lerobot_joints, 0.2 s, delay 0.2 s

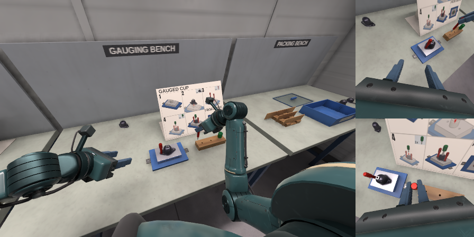R joints 22 5 16 120 25 -111 152, 488 -266 990, 56 27 -78, 44 -90 1, 14. L joints 67 55 -76 136 -131 59 41, 415 79 1016, 52 -50 -70, -70 -72 -1, 56. Torso joints 431. Base. Camera 112 -28 1374, 76 -26 -60, -32 -95 0
{"right_j1.pos": 22.0, "right_j2.pos": 4.5, "right_j3.pos": 15.9, "right_j4.pos": 120.3, "right_j5.pos": 24.6, "right_j6.pos": -110.7, "right_j7.pos": 152.3, "right_grip.pos": 13, "left_j1.pos": 67.4, "left_j2.pos": 55.1, "left_j3.pos": -76.3, "left_j4.pos": 136.1, "left_j5.pos": -131.1, "left_j6.pos": 58.9, "left_j7.pos": 41.2, "left_grip.pos": 51, "t1.pos": 431.1, "forward.pos": 0.0, "left.pos": 0.0, "turn_left.pos": 0.0}

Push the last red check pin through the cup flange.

{"right_j1.pos": 23.0, "right_j2.pos": -0.6, "right_j3.pos": 4.9, "right_j4.pos": 119.6, "right_j5.pos": 25.3, "right_j6.pos": -111.1, "right_j7.pos": 151.2, "right_grip.pos": 0, "left_j1.pos": 67.3, "left_j2.pos": 55.2, "left_j3.pos": -76.3, "left_j4.pos": 136.1, "left_j5.pos": -131.2, "left_j6.pos": 58.8, "left_j7.pos": 41.2, "left_grip.pos": 51, "t1.pos": 431.4, "forward.pos": -0.1, "left.pos": 0.0, "turn_left.pos": 0.0}
